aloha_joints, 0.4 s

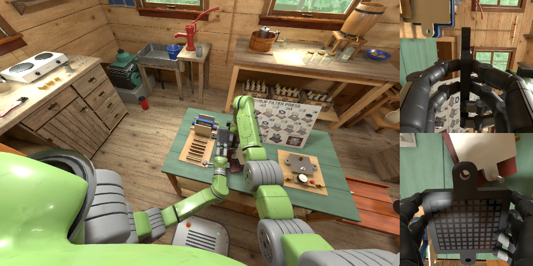R joints -15 19 51 32 134 128 -36, 592 -58 179, -2 0 -100, -100 -9 2, 115, tips 19 -66 148, 18 65 148, -18 65 148, -18 -65 148. L joints -48 -13 15 80 -79 -63 -62, 530 -2 174, 100 9 0, 0 0 100, 7, tips 19 10 145, 18 -13 145, -18 -13 145, -18 10 145. Torso joints 801. Base. Camera 105 18 839, 58 14 -80, 24 -97 0
[-0.844, -0.233, 0.260, 1.395, -1.379, -1.105, -1.089, 0.05, 0.019, 0.010, 0.145, 0.018, -0.013, 0.145, -0.018, -0.013, 0.145, -0.018, 0.010, 0.145, -0.264, 0.336, 0.888, 0.551, 2.347, 2.241, -0.628, 0.91, 0.019, -0.066, 0.148, 0.018, 0.065, 0.148, -0.018, 0.065, 0.148, -0.018, -0.065, 0.148, 0.801, 0.000, 0.000, 0.000]

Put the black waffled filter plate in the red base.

[-0.846, -0.232, 0.257, 1.393, -1.388, -1.110, -1.077, 0.09, 0.019, 0.013, 0.145, 0.018, -0.016, 0.145, -0.018, -0.016, 0.145, -0.018, 0.013, 0.145, -0.264, 0.335, 0.888, 0.551, 2.347, 2.240, -0.628, 0.79, 0.019, -0.042, 0.151, 0.018, 0.027, 0.150, -0.018, 0.028, 0.150, -0.018, -0.029, 0.151, 0.801, 0.000, 0.000, 0.000]
